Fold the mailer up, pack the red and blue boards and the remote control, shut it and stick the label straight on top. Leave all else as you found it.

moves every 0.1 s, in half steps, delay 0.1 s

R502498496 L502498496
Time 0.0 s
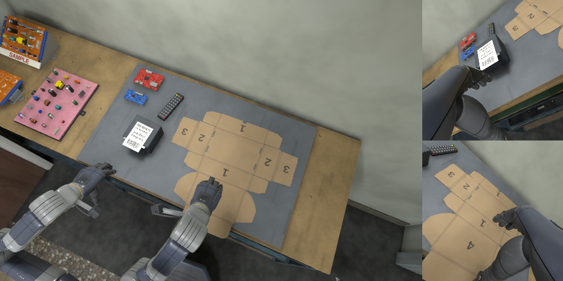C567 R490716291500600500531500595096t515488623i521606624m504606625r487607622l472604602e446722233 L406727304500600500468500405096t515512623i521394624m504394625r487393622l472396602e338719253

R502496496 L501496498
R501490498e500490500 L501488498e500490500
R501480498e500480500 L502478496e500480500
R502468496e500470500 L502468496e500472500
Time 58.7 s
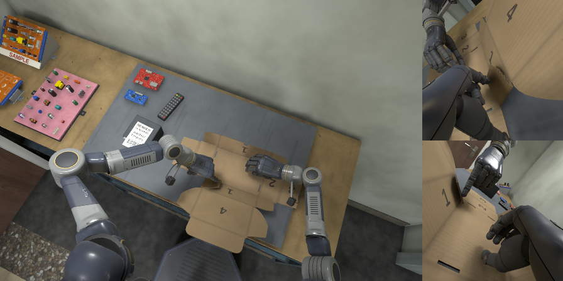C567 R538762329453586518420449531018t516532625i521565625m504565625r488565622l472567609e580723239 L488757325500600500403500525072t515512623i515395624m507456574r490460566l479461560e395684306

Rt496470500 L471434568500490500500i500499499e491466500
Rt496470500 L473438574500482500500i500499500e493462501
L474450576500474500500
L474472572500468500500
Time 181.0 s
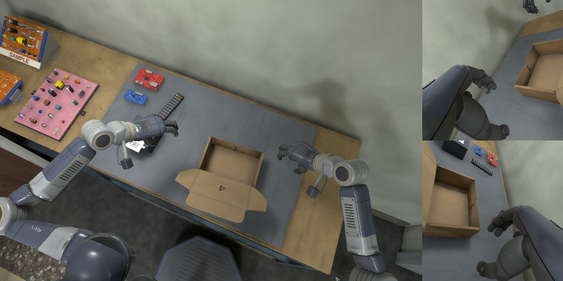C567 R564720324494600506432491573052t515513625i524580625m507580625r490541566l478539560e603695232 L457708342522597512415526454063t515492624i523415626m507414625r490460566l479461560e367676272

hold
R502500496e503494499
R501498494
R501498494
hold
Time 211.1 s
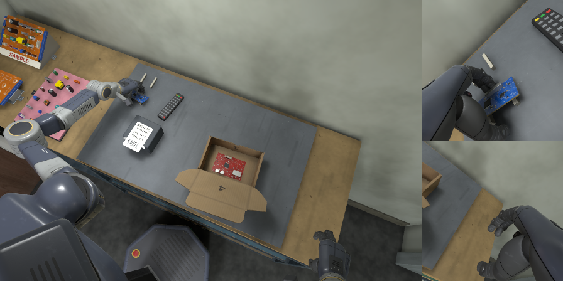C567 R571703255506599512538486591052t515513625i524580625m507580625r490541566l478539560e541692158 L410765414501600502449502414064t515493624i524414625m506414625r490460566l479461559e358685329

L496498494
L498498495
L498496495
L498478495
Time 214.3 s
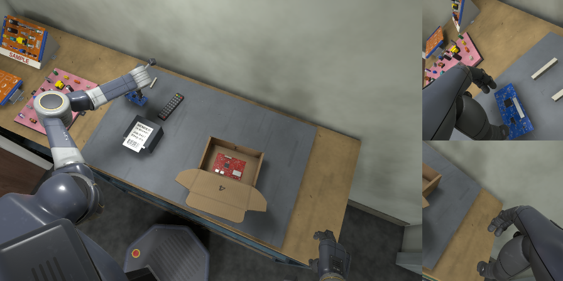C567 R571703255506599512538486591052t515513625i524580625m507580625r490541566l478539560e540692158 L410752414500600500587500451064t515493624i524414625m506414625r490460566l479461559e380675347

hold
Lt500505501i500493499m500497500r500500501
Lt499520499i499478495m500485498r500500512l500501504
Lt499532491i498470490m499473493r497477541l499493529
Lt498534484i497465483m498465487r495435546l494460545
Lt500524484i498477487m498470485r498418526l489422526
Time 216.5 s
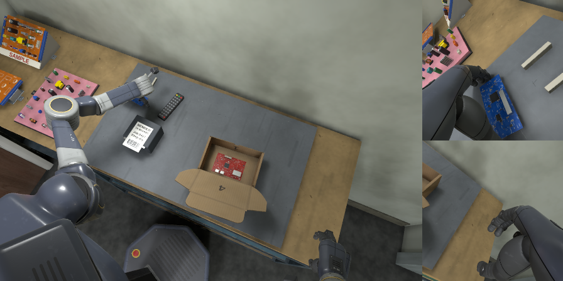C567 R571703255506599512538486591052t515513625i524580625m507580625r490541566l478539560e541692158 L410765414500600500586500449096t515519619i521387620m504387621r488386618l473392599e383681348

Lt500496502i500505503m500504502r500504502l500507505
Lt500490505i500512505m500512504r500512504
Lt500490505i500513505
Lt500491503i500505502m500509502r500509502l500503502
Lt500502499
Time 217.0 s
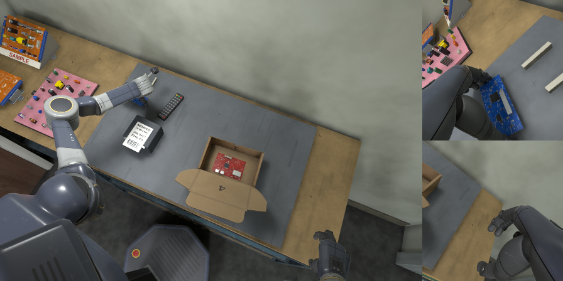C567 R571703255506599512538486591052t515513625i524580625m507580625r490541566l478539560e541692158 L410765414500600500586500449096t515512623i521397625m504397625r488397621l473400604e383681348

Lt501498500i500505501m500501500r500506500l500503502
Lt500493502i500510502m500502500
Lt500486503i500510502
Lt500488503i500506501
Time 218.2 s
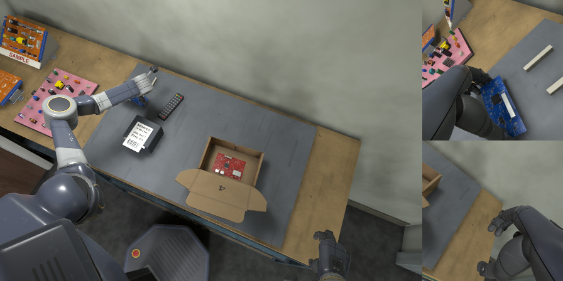C567 R571703255505599512538486591052t515513625i524580625m507580625r490541566l478539560e541692158 L410760414500600500586500449078t516499626i521408626m504404625r488408622l472406608e381679348

L498420499t499506498i500493499m500496500r500493500l500494497e488450497
L498414499
L499432497
L499468497t500504499
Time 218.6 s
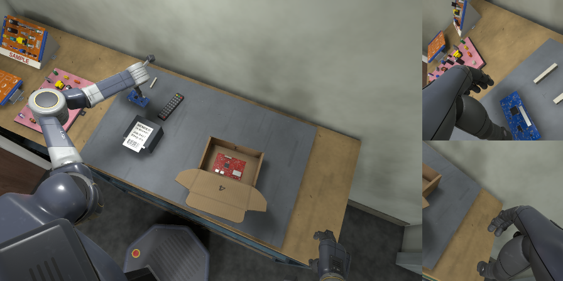C567 R571703255506599512538486591052t515513625i524580625m507580625r490541566l478539560e540692158 L409745414500600500586500449086t515503625i521402626m504401625r488402622l473404606e379671347

hold
hold
L504524495t500506499i500494499m500494500r500494500l500493497
L508546493501500503500t500514495i500486495m500486497r500485496l499486491
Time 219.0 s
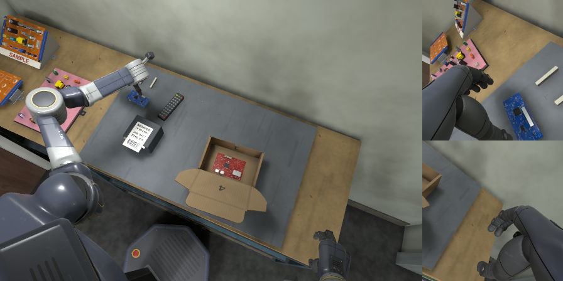C567 R571703255506599512538486591052t515513625i524580625m507580625r490541566l478539560e540692158 L410745414500600500586500449092t515507624i521400625m504399625r488399622l473403606e379670347

L510556494t500513495m500487496
L509554495502500501500
L504550495502500501500e515524505
L500544496l500497498
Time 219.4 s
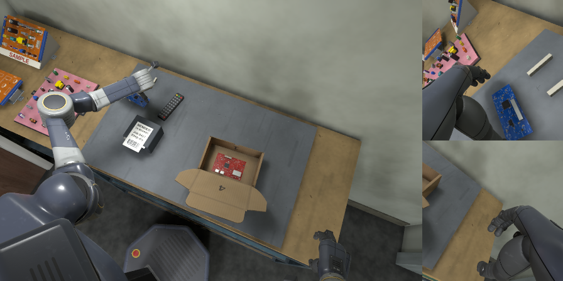C567 R571703255506599512538486591052t515513625i524580625m507580625r490541566l478539560e540692158 L412757413498600501586502449096t515519620i521387621m504387621r488386618l472393600e382677348

L499534497
L499528497l499496497
L499524497
L499520497
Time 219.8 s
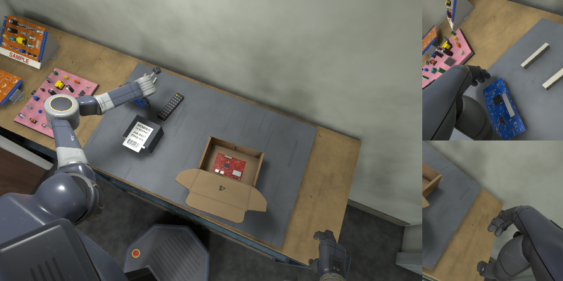C567 R571703255506599512538486591052t515513625i524580625m507580625r490541566l478539560e540692158 L412764413498600501586502449096t515520619i521387620m504386621r488386618l472390598e384681348

L498510499
hold
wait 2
Lt500490504i500509504m500508504r500509504l500509506
Lt500486505i500513505m500512504r500512504
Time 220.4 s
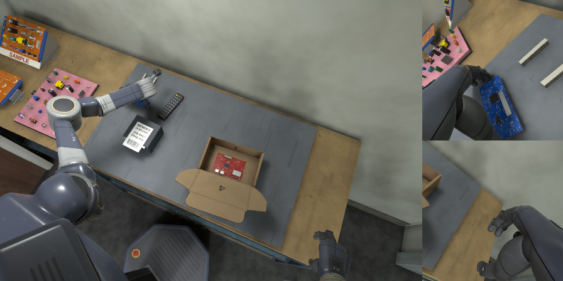C567 R571703255506599512538486591052t515513625i524580625m507580625r490541566l478539560e540692158 L411766413498600501586502449096t515520619i521387621m504387621r488386618l472390598e384682348

Lm500512503r500512503
Lt500501499i500498499m500499499r500503501l500501500
Lt500499500i500498499m500496499
hold
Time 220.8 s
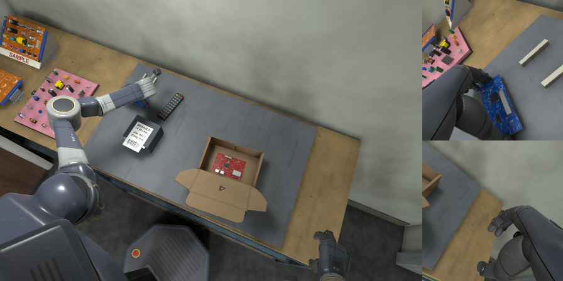C567 R571703255506599512538486591052t515513625i524580625m507580625r490541566l478539560e540692158 L411766413498600501586502449096t515511622i521395624m504395624r488397622l472399604e384682348

L499500497t500497501i500502501m500500501r500501500l500498499
L499500497
Li500501501
hold
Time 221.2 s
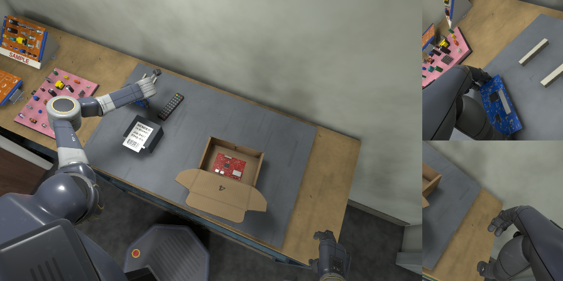C567 R571703255506599512538486591052t515513625i524580625m507580625r490541566l478539560e540692158 L412766413498600501586502449096t515510623i521395624m504392624r488397622l472399604e384682348

Lt500493502i500506502m500507501r500503500l500502501
Lr500505500l500504502
L498498499
Lt501492503i500506502r500504500l500502501
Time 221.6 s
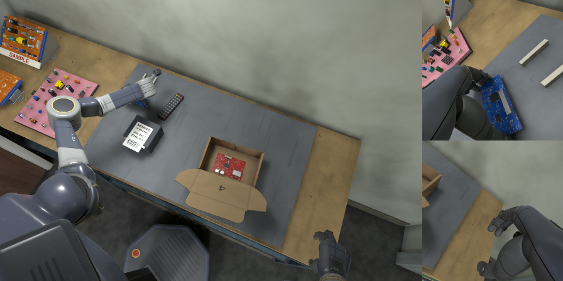C567 R571703255506599512538486591052t515513625i524580625m507580625r490541566l478539560e540692158 L411765413498600501586502449096t515510623i521396625m504397625r488402622l473403606e384682348

Lm500501500
Li500507501
L499500497
hold
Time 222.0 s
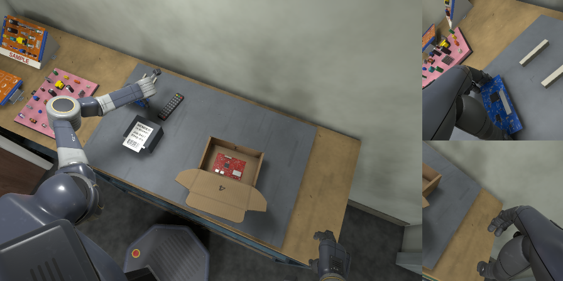C567 R571703255506599512538486591052t515513625i524580625m507580625r490541566l478539560e540692158 L411765413498600501586502449096t515510624i521397624m504397625r488404622l473404606e384682348

hold
Lt500492502i499506502m500503501
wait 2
L500494500
L500488500
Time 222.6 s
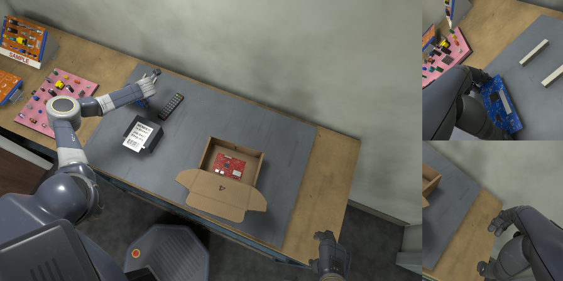C567 R571703255506599512538486591052t515513625i524580625m507580625r490541566l478539560e540692158 L412765413498600501586502449096t515510624i521396624m504398626r488404622l473404606e384682348

L498486499
L497486496
L499488497
hold
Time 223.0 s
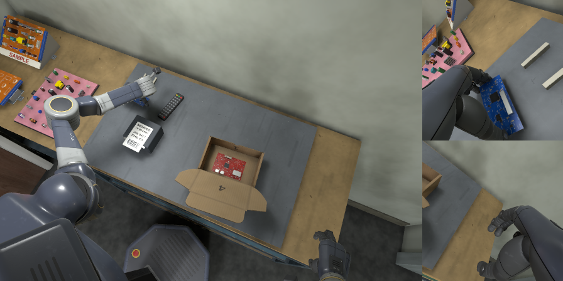C567 R571703255506599512538486591052t515513625i524580625m507580625r490541566l478539560e540692158 L412762413498600501586502449096t515510624i521396625m504399626r488404622l473404606e383681348

hold
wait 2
L499488497e505488504
L499478497
L499474497
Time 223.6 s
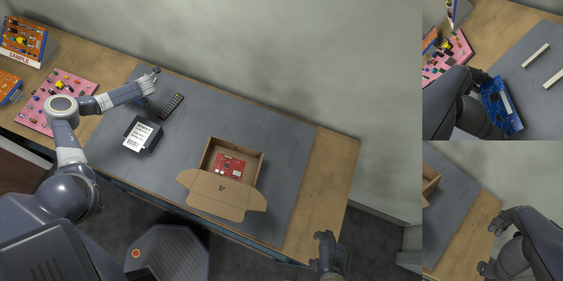C567 R571703255506599512538486591052t515513625i524580625m507580625r490541566l478539560e540692158 L412761413498600501586502449096t515510624i521396625m504399626r488404622l473404606e383679348

L498474499
L498484499
L499494497
hold
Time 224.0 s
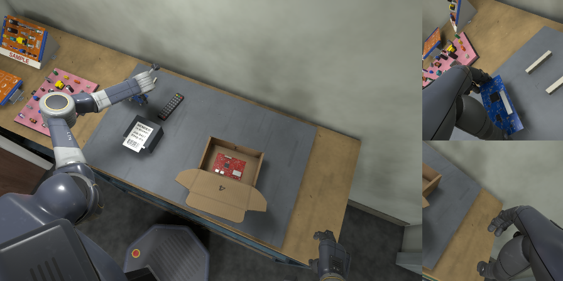C567 R571703255506599512538486591052t515513625i524580625m507580625r490541566l478539560e540692158 L412757413498600501586502449096t515510624i521396625m504399626r488404622l473404606e382677348

hold
L509476491500514500500
L519452485500530500500
L523442480500536500500
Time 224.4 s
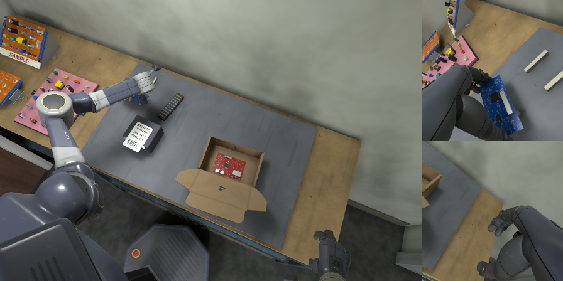C567 R571703255505599512538486591052t515513625i524580625m507580625r490541566l478539560e540692158 L414752411498600501580502440096t515510624i521396625m504399626r488404622l473404606e379673347

Re500500500 L526442479500536500500e476456486
L528448478500536500500e481458489
L529456476500536500500e480466486
L532466475501536498500e484476488
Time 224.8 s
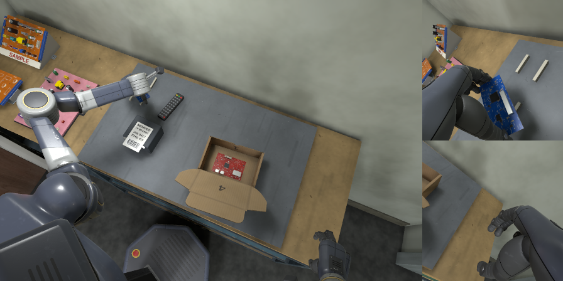C567 R571703255506599512538486591052t515513625i524580625m507580625r490541566l478539560e540692158 L420741407498600502560502420096t515510624i521396625m504399626r488404622l473404606e374665344

L535474473500536500500e486480489
L538480472500538500500t499493502i500506502m500501500e489482490
L542488469500538500500
L543492467498536499500
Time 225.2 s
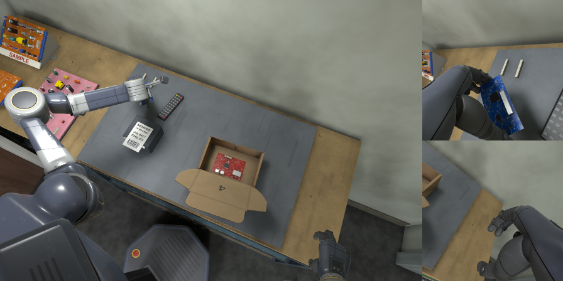C567 R571703255506599512538486591052t515513625i524580625m507580625r490541566l478539560e540692158 L429736401499600502535503406096t514510624i521396625m504399626r488404622l473404606e371661341

L543496467499536497500
L543498467501536498500t501497501m500501500r500496500l500497499e497492496
L543496467500536500500t501502499i500499499
L535496475500530500500t501502500i500498500
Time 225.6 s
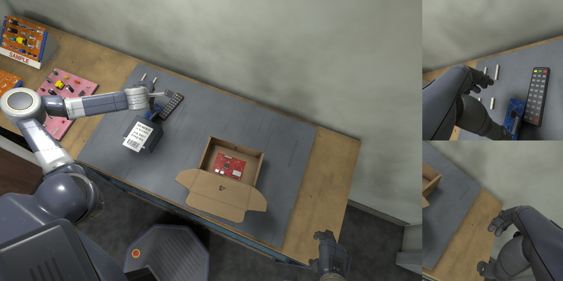C567 R571703255506599512538486591052t515513625i524580625m507580625r490541566l478539560e540692158 L439736394500600502507502400086t515503626i521402626m504400626r488401622l473403606e370659340

L516498485t500499500i500499500
Lt500502500i500499500m500499500
Lt500498500i500502500m500501499
L498498499500500500500t500497501i500502500m500501500
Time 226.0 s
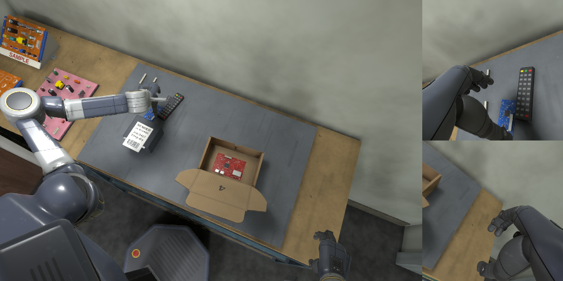C567 R571703255506599512538486591052t515513625i524580625m507580625r490541566l478539560e540692158 L441736392500600502501502400089t515505625i521401626m504400626r488400622l473402606e369660340

Lt500496501i500501500
Lt500501500i501497500m500499501r500512500l500502501
Lt500507498i502494499m501496500r500537491l502525504
Lt500510497i503493498m502494499r502557463l506552490
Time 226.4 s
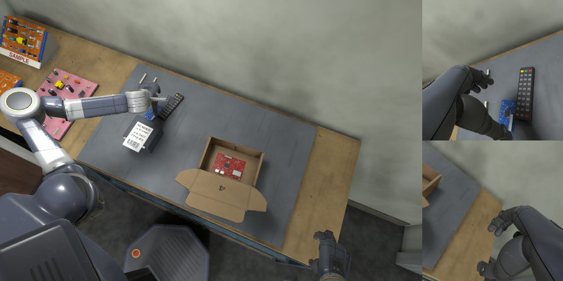C567 R571703255506599512538486591052t515513625i524580625m507580625r490541566l478539560e540692158 L441735392500600502501502400089t515504625i522399626m504399626r488415621l473409608e370659340

Lt500509497m502494499r502545448l507555462
Lr502520456l503532453
L499500497r501503478
Lt500501500l499498486
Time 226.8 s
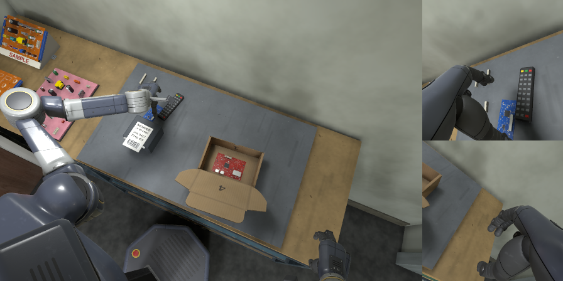C567 R571703255506599512538486591052t515513625i524580625m507580625r490541566l478539560e540692158 L441736392500600502501502400096t515512623i523398625m506394625r490460568l478462565e370659340

Ll500499496
L501498503500492500500t500485502i500506500m500509500l501499497
L506494510500476500500t500482502i500510500m500513500
L512492512500466500500m500513500
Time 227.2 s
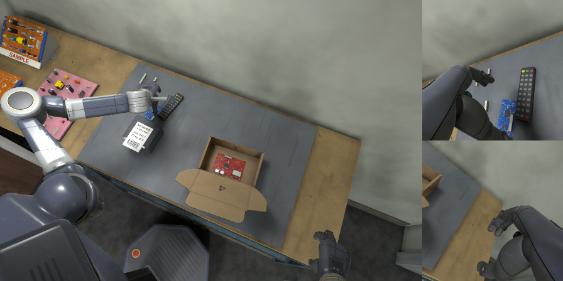C567 R571703255506599512538486591052t515513625i524580625m507580625r490541566l478539560e540692158 L441735393500600502509502400083t515501625i523404626m506401625r490460566l479461560e372660342

L513492515500464500500t500497499i500509499m500511500
L513492515498464499500t500497500i500504500m500505501e545504526
L511494514498462499500t500499500i500499500m500501500e546500524
L511492514500462500500t500491500i500502500m500502500r500500499e547504523
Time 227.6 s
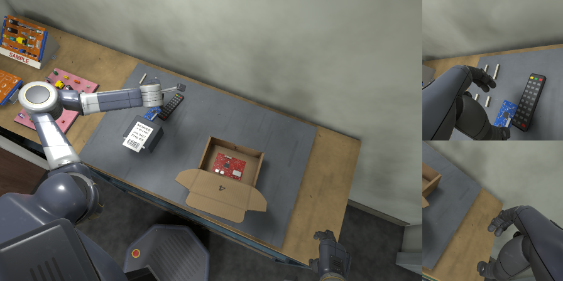C567 R571703255506599512538486591052t515513625i524580625m507580625r490541566l478539560e540691158 L444734397500600501537501407069t515495624i523411626m506410626r490460566l479461560e382661348

L511492514500464500500t500499500i500502500r500499500e552506521
L511494514500464500500t500492500i500505500m500505500r500499499l500500499
L513494515500464500500t500503500i500501500m500501500r500500501l500501500
L513496515500464500500
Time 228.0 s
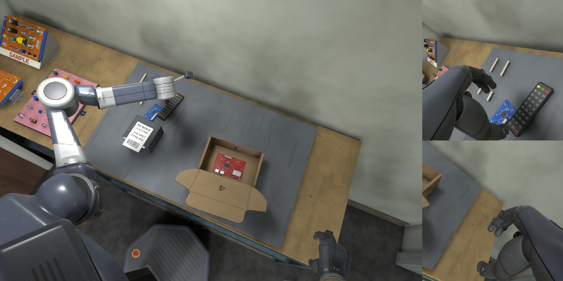C567 R571703255506599512538486591052t515513625i524580625m507580625r490541566l478539560e541692158 L447733400500600501561501421060t515489625i523414625m506414625r490460566l479461559e392663352

L511502514500464500500l500500501
L509516513500466500500
L508538511498470499500r500500499e550526511
L505554507500478500500
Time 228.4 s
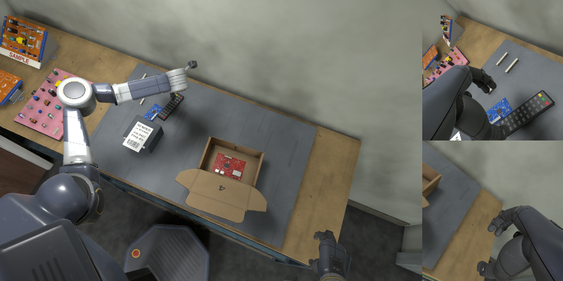C567 R571703255505599512538486591052t515513625i524580625m507580625r490541566l478539560e540692158 L450737403500600499580500440065t515494624i523413625m506413625r490460567l479461560e403668354

L501564503
L498552499501498498500
L498524499
hold
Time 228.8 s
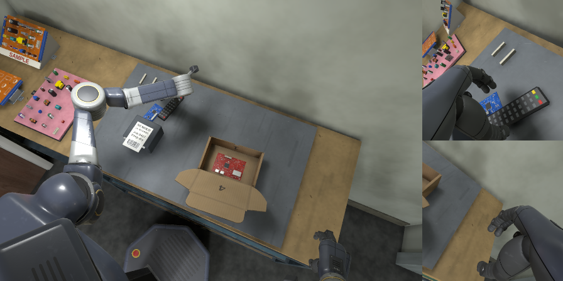C567 R571703255505599512538486591052t515513625i524580625m507580625r490541566l478539560e540692158 L450747404500600500582500443065t515494624i523413625m506413625r490460566l479461560e405674355

hold
hold
L500518500
L500540500
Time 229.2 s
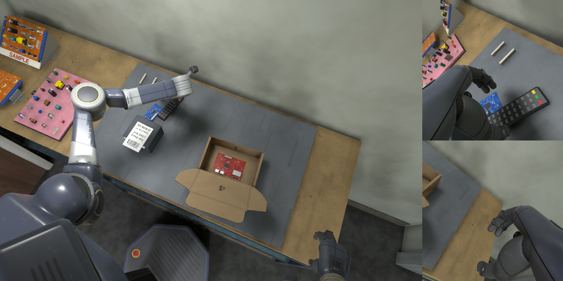C567 R571703255506599512538486591052t515513625i524580625m507580625r490541566l478539560e540692158 L450749404500600500582500443065t515494624i523413625m506413625r490460566l479461560e405675355

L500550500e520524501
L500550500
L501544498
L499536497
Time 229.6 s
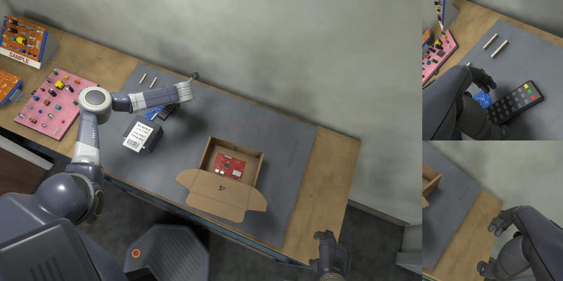C567 R571703255506599512538486591052t515513625i524580625m507580625r490541566l478539560e540692158 L451760404500600500582500443065t515494624i523413625m506413625r490460566l479461560e408681354

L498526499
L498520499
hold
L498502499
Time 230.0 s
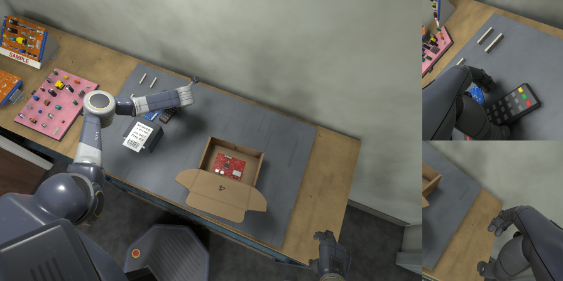C567 R571703255505599512538486591052t515513625i524580625m507580625r490541566l478539560e540692158 L451765404500600500582500443066t515495624i523413625m506413625r490460566l479461560e409684354

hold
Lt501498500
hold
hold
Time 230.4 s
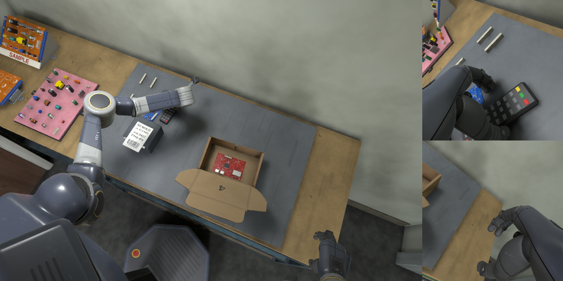C567 R571703255505599512538486591052t515513625i524580625m507580625r490541566l478539560e540692158 L451765404500600500582500443066t515494624i523413625m506413625r490460566l479461560e409684354

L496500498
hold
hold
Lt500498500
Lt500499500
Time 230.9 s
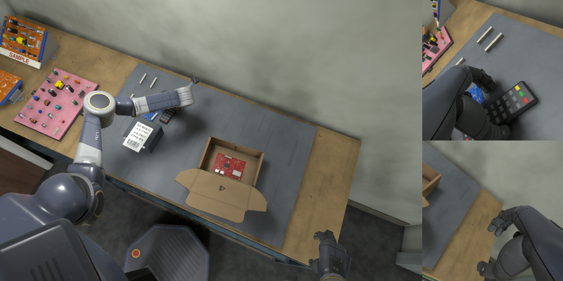C567 R571703255505599512538486591052t515513625i524580625m507580625r490541566l478539560e540692158 L451765404500600500582500443065t515493624i523413625m506413625r490460566l479461560e409684354

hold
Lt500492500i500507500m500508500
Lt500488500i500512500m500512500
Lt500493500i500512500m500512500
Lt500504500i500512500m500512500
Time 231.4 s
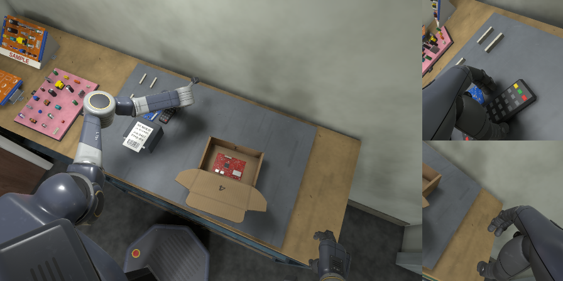C567 R571703255505599512538486591052t515513625i524580625m507580625r490541566l478539560e540692158 L451765404500600500582500443049t515486624i523422626m506421625r490460566l479461560e409684354

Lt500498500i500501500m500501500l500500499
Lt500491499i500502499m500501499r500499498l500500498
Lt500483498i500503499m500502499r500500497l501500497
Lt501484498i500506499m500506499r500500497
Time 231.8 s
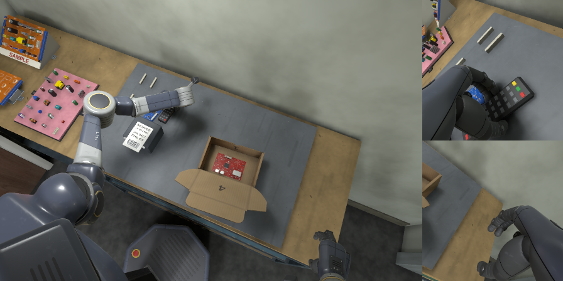C567 R571703255505599512538486591052t515513625i524580625m507580625r490541566l478539560e540692158 L451765404500600500582500443040t515482624i523426625m506427625r490460565l478461559e409684354

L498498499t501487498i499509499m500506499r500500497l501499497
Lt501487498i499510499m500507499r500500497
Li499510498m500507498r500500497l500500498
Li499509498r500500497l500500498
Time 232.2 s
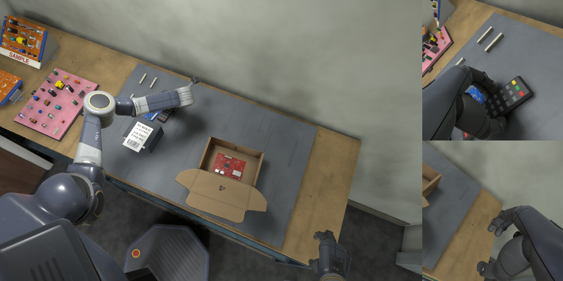C567 R571703255505599512538486591052t515513625i524580625m507580625r490541566l478539560e540692158 L451765404500600500582500443037t515480624i524427626m507428625r490460561l479460555e409684354

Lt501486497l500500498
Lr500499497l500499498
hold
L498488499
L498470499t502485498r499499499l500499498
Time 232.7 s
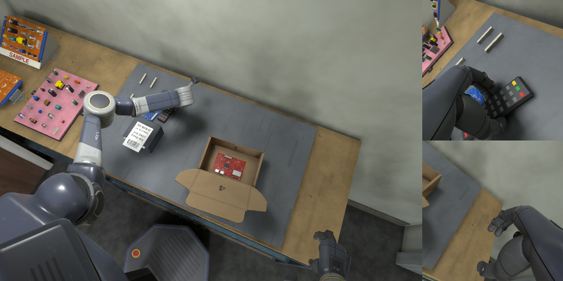C567 R571703255505599512538486591052t515513625i524580625m507580625r490541566l478539560e540692158 L451765404500600500582500443037t515481624i524428625m507429625r491459557l479459553e409683354

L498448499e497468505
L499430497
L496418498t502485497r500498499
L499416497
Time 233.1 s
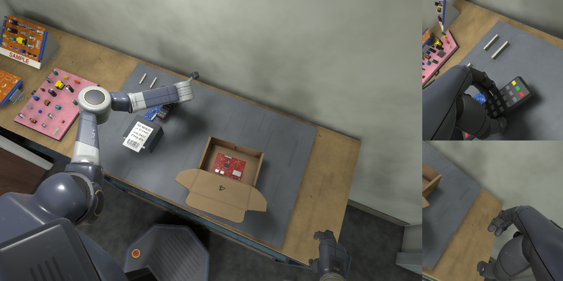C567 R571703255505599512538486591052t515513625i524580625m507580625r490541566l478539560e540692158 L451752404500600500582500443037t515481625i524428625m507429625r490458556l478458551e406675355

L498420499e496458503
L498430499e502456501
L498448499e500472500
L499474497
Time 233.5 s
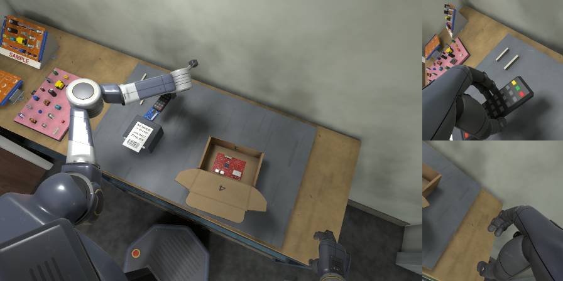C567 R571703255505599512538486591052t515513625i524580625m507580625r490541566l478539560e540692158 L450736405500600500582500443037t515481624i524428625m507429625r490457556l478458551e404667355

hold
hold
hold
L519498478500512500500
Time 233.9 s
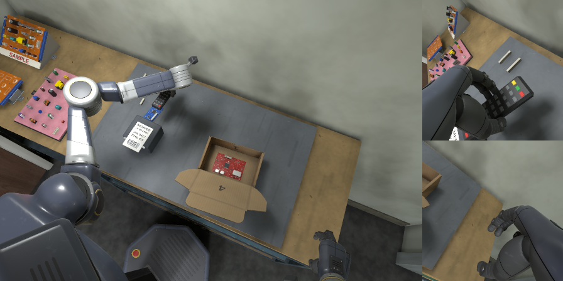C567 R571703255505599512538486591052t515513625i524580625m507580625r490541566l478539560e540692158 L451734404500600500582500443037t515481624i524428625m507429625r490457556l478458551e404667355

L538498458500524500500
L550498447500532500500
L554498444500534500500e511492501
L555498442500536500500e515486501
